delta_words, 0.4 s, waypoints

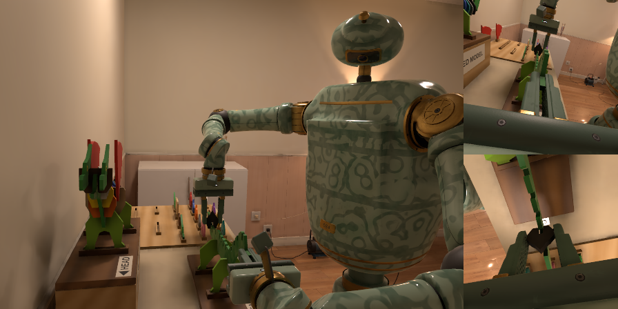R -45 311 968, 1 100 0, -97 0 -24, 35. L 39 267 617, -24 -1 97, 97 0 24, 6. Base. Camera 428, 0 12 99, 100 -4 0

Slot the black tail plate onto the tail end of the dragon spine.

R left 2 down 13 tipaway 0 close 34 L right 0 close 6 B500500500
